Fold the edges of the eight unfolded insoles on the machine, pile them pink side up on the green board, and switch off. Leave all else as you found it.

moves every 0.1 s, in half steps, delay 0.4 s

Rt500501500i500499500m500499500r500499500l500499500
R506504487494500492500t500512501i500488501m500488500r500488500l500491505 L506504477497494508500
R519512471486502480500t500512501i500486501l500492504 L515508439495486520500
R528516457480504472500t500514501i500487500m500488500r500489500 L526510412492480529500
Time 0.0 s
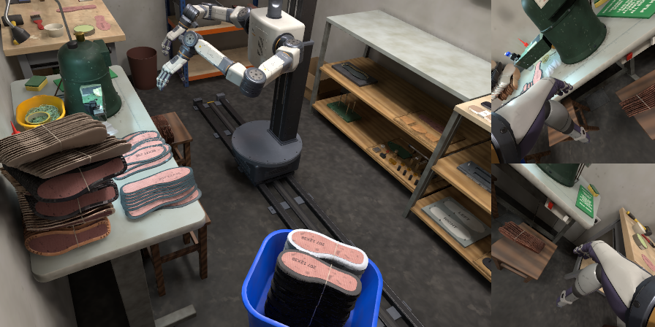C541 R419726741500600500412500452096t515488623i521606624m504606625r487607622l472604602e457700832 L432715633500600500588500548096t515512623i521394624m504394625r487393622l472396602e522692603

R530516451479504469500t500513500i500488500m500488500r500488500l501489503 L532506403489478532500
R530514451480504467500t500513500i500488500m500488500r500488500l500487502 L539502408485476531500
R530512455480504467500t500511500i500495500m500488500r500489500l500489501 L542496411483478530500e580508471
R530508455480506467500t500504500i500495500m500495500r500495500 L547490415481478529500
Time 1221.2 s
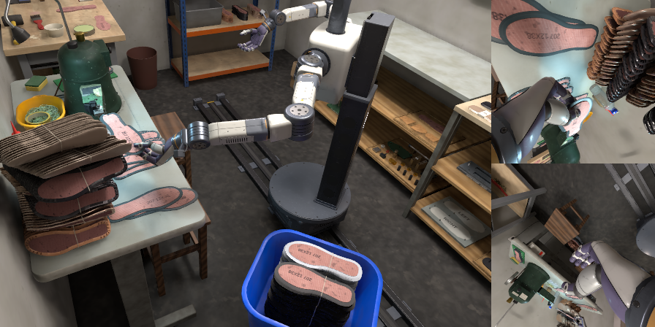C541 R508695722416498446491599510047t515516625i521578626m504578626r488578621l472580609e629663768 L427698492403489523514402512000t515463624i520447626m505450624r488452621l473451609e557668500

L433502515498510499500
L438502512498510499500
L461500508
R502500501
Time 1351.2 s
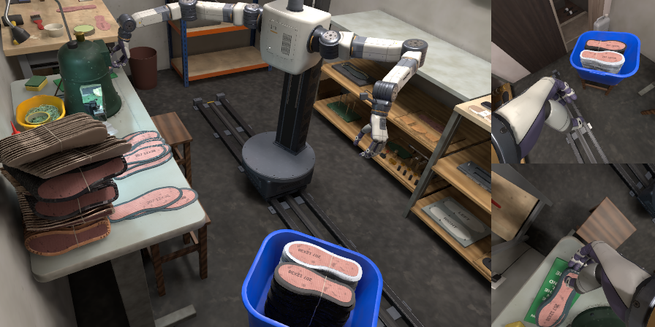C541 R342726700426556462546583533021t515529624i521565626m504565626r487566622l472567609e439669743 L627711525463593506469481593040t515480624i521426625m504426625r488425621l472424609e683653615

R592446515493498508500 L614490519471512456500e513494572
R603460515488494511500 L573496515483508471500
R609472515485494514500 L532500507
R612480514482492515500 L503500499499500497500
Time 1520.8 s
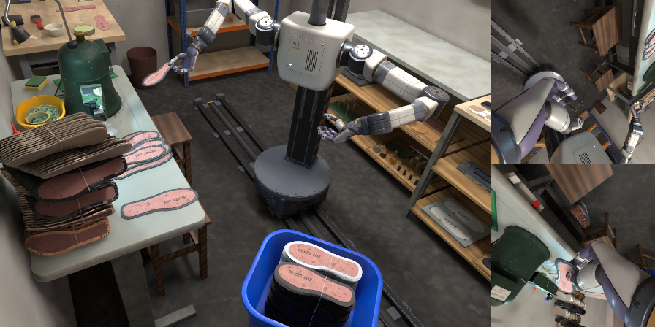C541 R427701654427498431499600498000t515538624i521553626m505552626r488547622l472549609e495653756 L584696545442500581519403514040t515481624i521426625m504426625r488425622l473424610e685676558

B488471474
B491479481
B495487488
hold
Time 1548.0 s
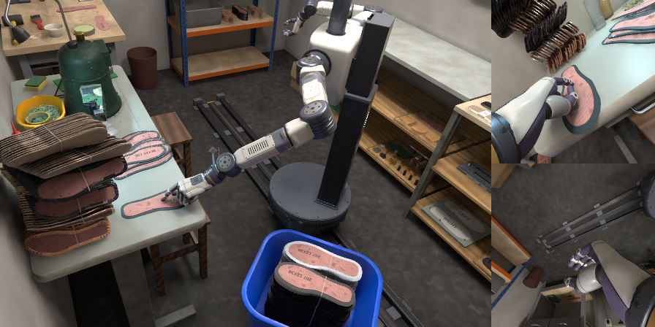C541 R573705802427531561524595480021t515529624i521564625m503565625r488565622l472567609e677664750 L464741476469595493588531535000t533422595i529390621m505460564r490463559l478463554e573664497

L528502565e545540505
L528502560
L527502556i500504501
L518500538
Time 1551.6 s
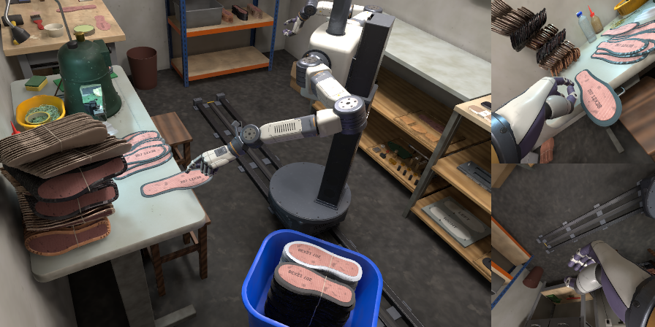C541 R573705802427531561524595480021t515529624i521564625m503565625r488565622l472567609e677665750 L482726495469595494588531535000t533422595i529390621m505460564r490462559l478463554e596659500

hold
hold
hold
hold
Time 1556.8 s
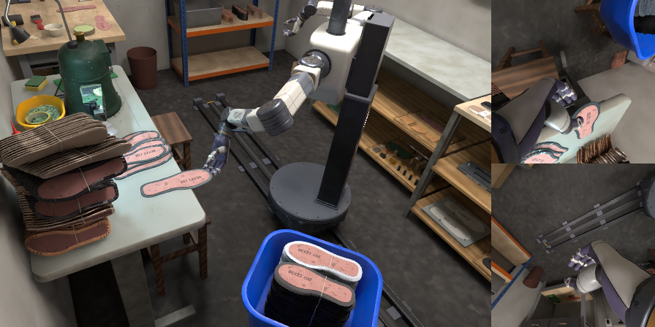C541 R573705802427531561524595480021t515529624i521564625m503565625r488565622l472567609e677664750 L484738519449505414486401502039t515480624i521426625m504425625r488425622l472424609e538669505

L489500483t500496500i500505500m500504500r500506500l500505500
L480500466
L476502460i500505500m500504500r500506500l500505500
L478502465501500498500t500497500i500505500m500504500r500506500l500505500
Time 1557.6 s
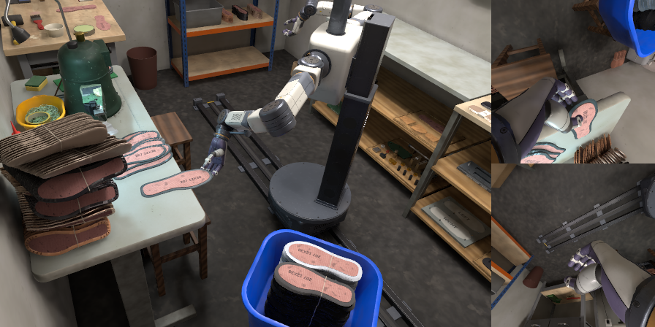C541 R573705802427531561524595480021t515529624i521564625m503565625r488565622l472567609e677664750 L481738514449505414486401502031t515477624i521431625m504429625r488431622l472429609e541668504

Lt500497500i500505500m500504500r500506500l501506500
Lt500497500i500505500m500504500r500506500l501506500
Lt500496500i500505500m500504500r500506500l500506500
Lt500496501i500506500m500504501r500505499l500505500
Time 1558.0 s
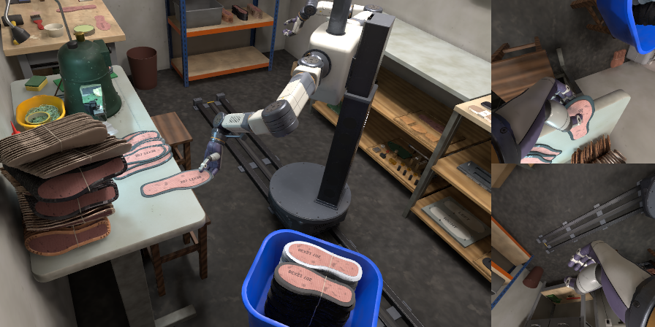C541 R573705802427531561524595480021t515529624i521564625m503565625r488565622l472567609e677664750 L478739509449506414485401502023t515474624i521438625m504434625r488438622l472435609e542668503

Lt499496501i500506500m500504501l500504500
Lt499495500m500505500
Lt500493499m500506499
Lt500493499m500506499
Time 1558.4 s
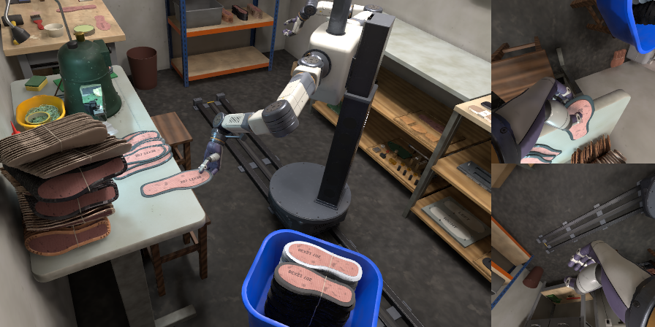C541 R573705802427531561524595480021t515529624i521564625m503565625r488565622l472567609e677664750 L478739509449506414485401502012t516469624i521444626m504440625r488447622l472444609e542668503

Lt500495499i500505499m500500499r500504500l500504500
Lt501492497i499509497m500500499
Lt501487496i499512496m500501499
Lt501485495i499509496
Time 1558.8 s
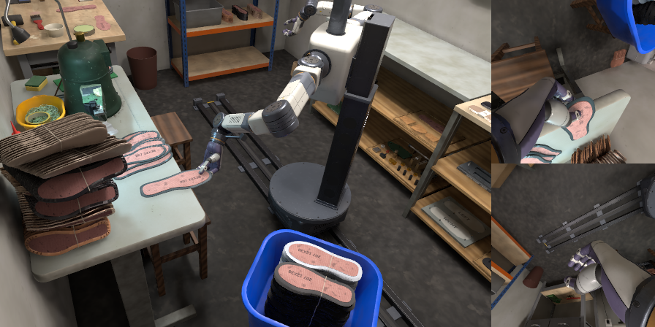C541 R573705802427531561524595480021t515529624i521564625m503565625r488565622l472567609e677664750 L478739509449506414485401502003t515465625i521448626m504446625r488449621l472447609e542668503

Li499510496l500501500
Lr500502499
hold
hold
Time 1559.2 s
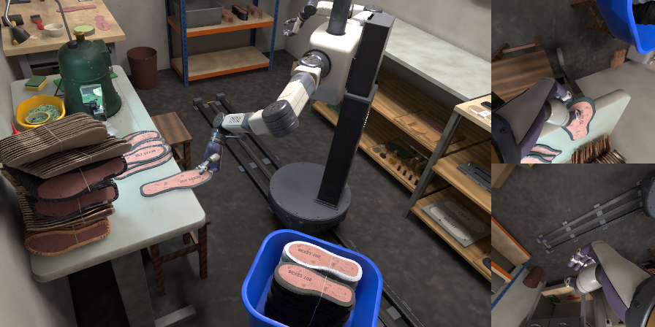C541 R573705802427531561524595480021t515529624i521564625m503565625r488565622l472567609e677664750 L478739509449506414485401502000t515464625i521450626m504448624r488451622l472450609e542668503

hold
L499474508
L497446516
L491424526
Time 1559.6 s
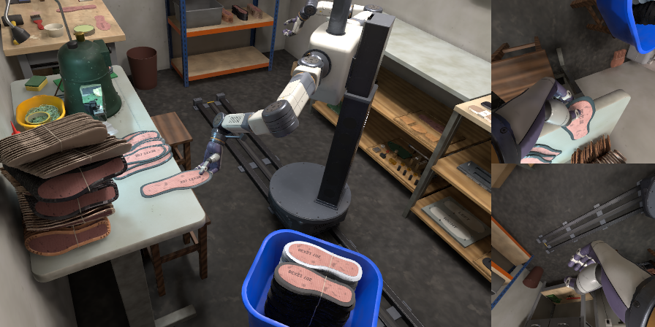C541 R573705802427531561524595480021t515529624i521564625m503565625r488565622l472567609e677664750 L478739509449506414485401502000t515463624i521449626m504448624r487452622l472451609e542668503

L482420534
L468418542
L455420544497502501500
L439432542497504501500
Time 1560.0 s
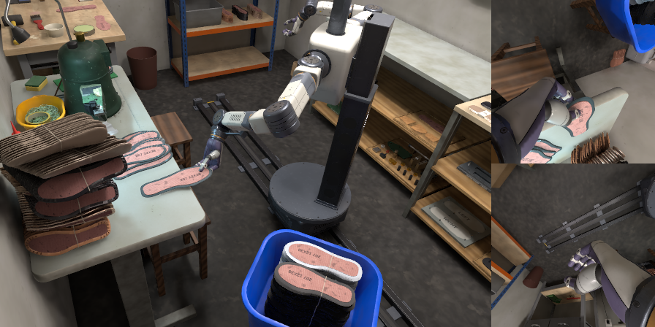C541 R573705802427531561524595480021t515529624i521564625m503565625r488565622l472567609e677664750 L478734510449506414485401502000t515463624i521449626m504448624r487451622l472451609e544668503

L425444538497506503500
L414456536495508502500
L405462535495510502500r501503498
L402466533495512502500
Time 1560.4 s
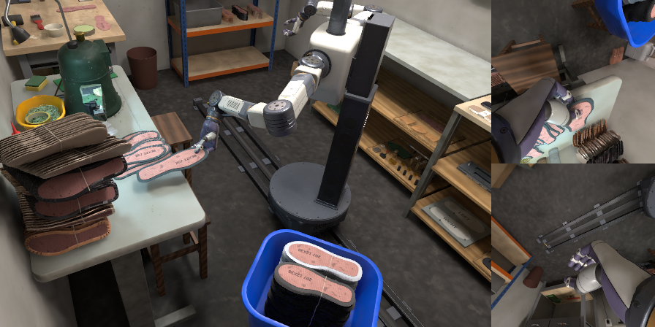C541 R573705802427531561524595480021t515529624i521564625m503565625r488565622l472567609e676664750 L471716519448506415485401502000t515464624i521449626m504448624r487451622l472451609e539667505

L402466533496512505500
L402466533496512505500
L402466533497512503500r500501499
L404468532495512502500
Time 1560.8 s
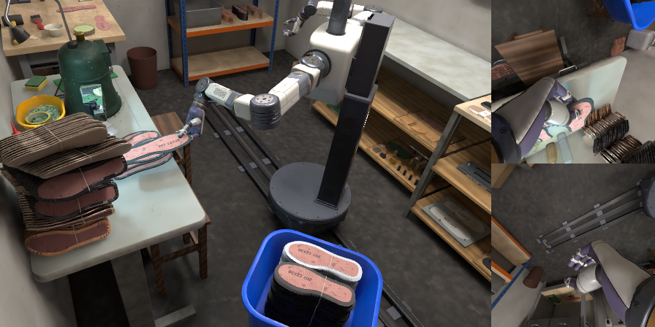C541 R573705802427531561524595480021t515529624i521564625m503565625r488565622l472567609e676664750 L453707526443503418486401506000t515464624i521449626m504448624r487452621l472451609e526666512

L408468532497512503500
L440480521497510501500
hold
L498498499
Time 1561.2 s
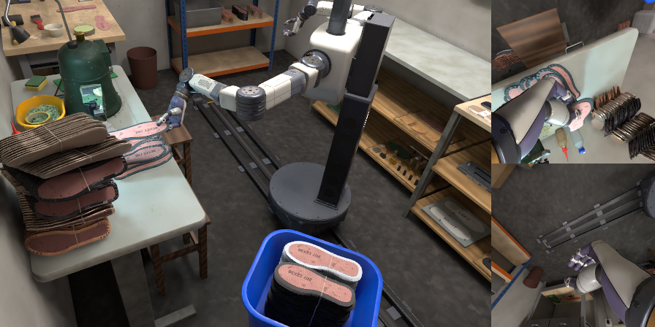C541 R573705802427531561524595480021t515529624i521564625m503565625r488565622l472567609e676664750 L433700533437500422489401509000t515464624i521449626m504448624r487451621l472451609e514664522

hold
hold
hold
hold
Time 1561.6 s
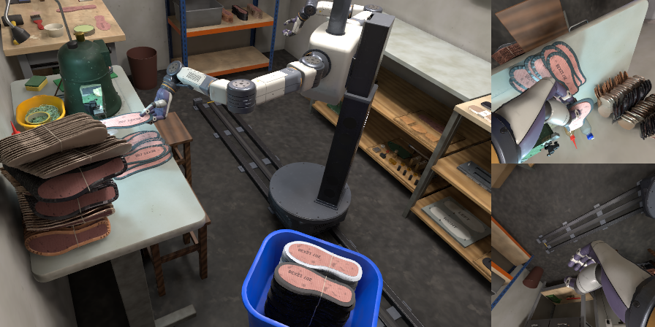C541 R573705802427531561524595480021t515529624i521564625m503565625r488565622l472567609e676664750 L423697537433498425490401511000t515464624i521449626m504448624r487451621l472451609e511664526

hold
hold
hold
hold
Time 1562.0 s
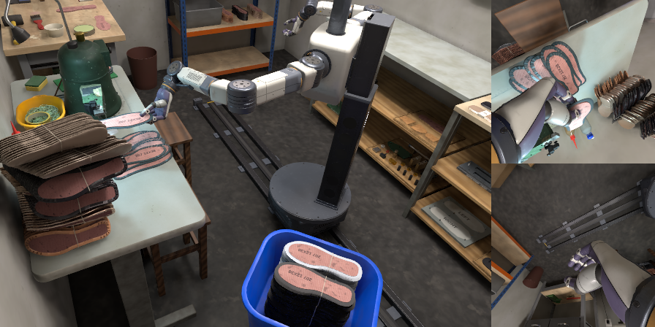C541 R573705802427531561524595480021t515529624i521564625m503565625r488565622l472567609e677664750 L423697536433498426490401511000t515464624i521449626m504448624r487451621l472451609e511664526

hold
hold
hold
hold
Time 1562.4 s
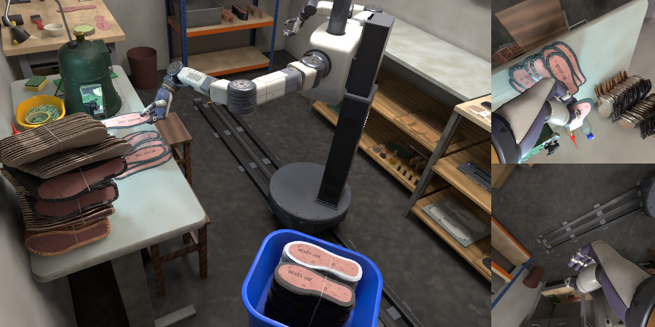C541 R573705802427531561524595480021t515529624i521564625m503565625r488565622l472567609e677664750 L423697536433498426490401511000t515464624i521449626m504448624r487451621l472451609e511664526

hold
hold
hold
hold
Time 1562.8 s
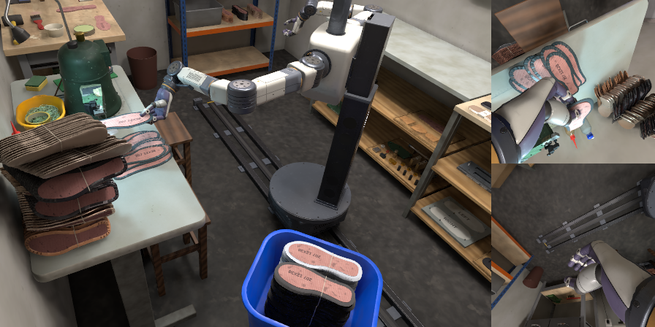C541 R573705802427531561524595480021t515529624i521564625m503565625r488565622l472567609e677664750 L423697536433498426490401511000t515464624i521449626m504448624r487451621l472451609e511664526

Lt500486495m500501499r501502499
hold
hold
hold
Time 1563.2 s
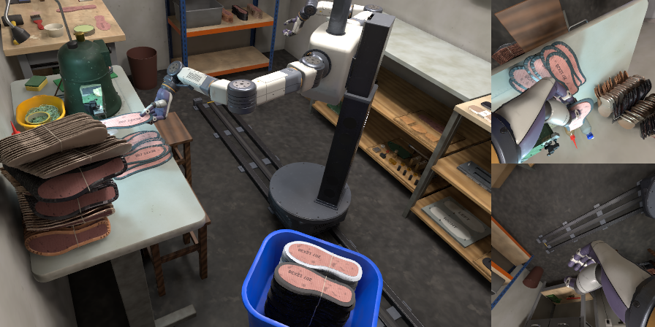C541 R573705802427531561524595480021t515529624i521564625m503565625r488565622l472567609e677664750 L423697536433498426490401511000t515464624i521449626m504448624r487451621l472451609e511664526

hold
hold
hold
hold
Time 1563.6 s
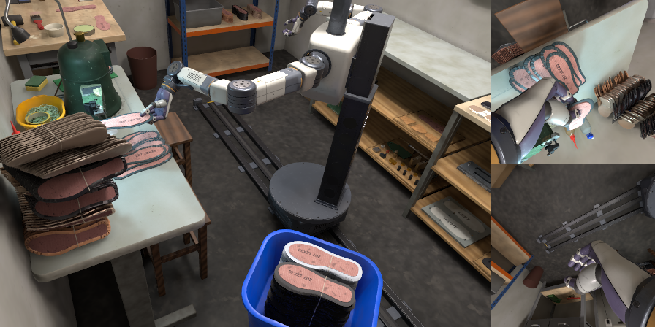C541 R573705802427531561524595480021t515529624i521564625m503565625r488565622l472567609e677664750 L423697536433498426490401511000t514464624i521449626m504449624r488451621l472451609e511664526

hold
hold
hold
hold
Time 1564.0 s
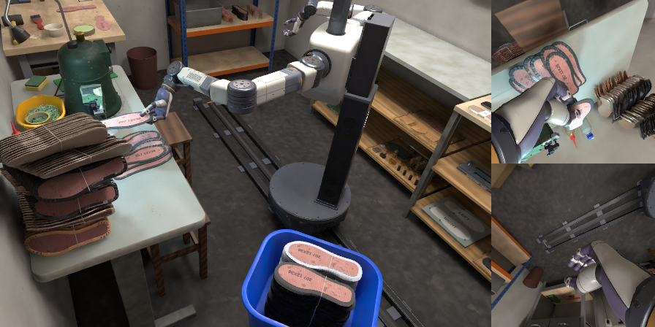C541 R573705802427531561524595480021t515529624i521564625m503565625r488565622l472567609e677664750 L423697536433498426490401511000t514464624i521449626m504449624r488451621l472451609e511664526

hold
hold
hold
hold
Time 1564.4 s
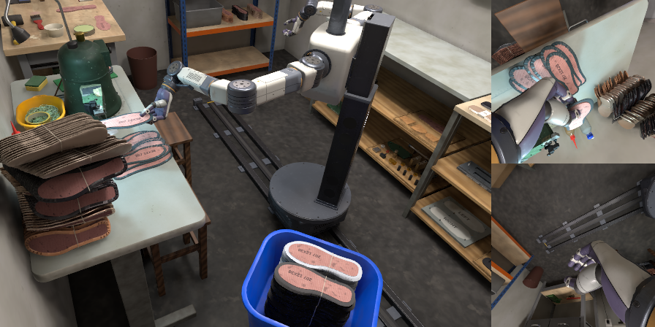C541 R573705802427531561524595480021t515529624i521564625m503565625r488565622l472567609e677664750 L423697536433498426490401511000t514464624i521449626m504449624r488451621l472451609e511664526

hold
hold
Lt501486495r500501499
hold
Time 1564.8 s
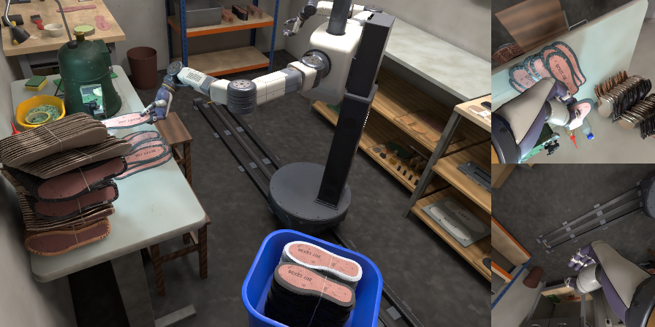C541 R573705802427531561524595480021t515529624i521564625m503565625r488565622l472567609e677664750 L423697536433498426490401511000t514464624i521449626m504449624r488451621l472451609e511664526

hold
hold
hold
L480504504501506509500e496496505
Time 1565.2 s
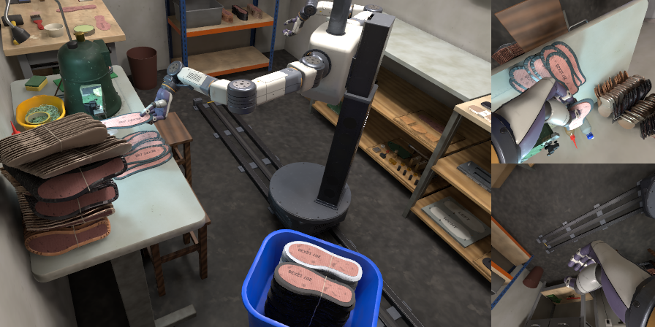C541 R573705802427531561524595480021t515529624i521564625m503565625r488565622l472567609e677664750 L423697536433498426490401511000t514464624i521449626m504449624r488450621l472451609e511664526

L458508505500510517500e493500508
L447510507499514521500e492500510
L449510508500514519500e490506511
L466506513500510513500
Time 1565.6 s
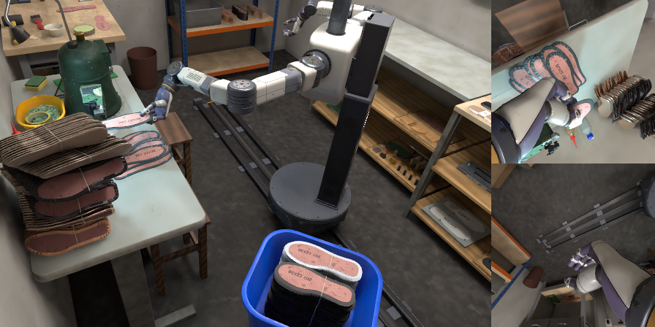C541 R573705802427531561524595480021t515529624i521564625m503565625r488565622l472567609e677664750 L423697536433498426490401511000t514464624i521449626m504448624r487450621l472451609e511664526

L483504519
L494506517
L499510510
L500510506
